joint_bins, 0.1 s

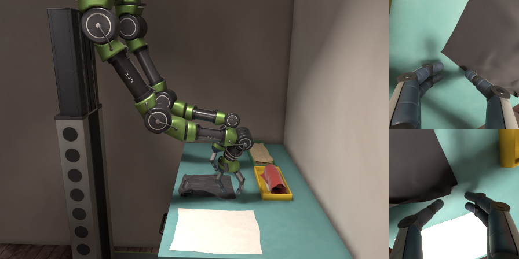R joints -9 23 57 14 -110 26, 548 -132 852, 12 -3 -99, 96 -27 13, 40, tips 0 -29 146, 12 28 147, -12 28 147. L joints -7 18 63 21 -110 37, 515 136 845, 7 4 -100, -88 -46 -8, 40, tips 0 29 146, 12 -28 147, -12 -28 146. Torso joints 768. Base. Camera 469 -1394 1491, -6 96 -28, 100 6 -1

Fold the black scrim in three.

127 130 125 126 126 122 80 128 128 128 128 128 128 128 128 128 127 131 124 123 125 116 81 128 128 128 128 128 128 128 128 128 128 128 128 128
